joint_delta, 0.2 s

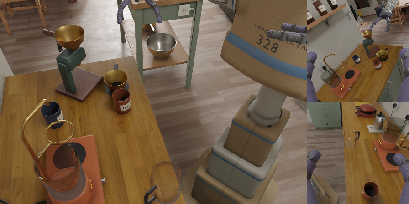R joints 107 134 -78 116 -67 54 142, 213 -465 387, 68 63 -38, 69 -72 4, 117, tips 0 -68 147, 0 66 147. L joints 156 34 -147 134 35 5 -172, 278 -14 562, 8 -99 -15, -93 -2 -37, 126, tips 0 75 146, 0 -74 147. Torso joints 681. Camera 845 75 897, -53 -40 -75, -61 79 0

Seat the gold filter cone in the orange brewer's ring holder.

R424469488477504473308494t500499499i500502499 L500501500500500501500500
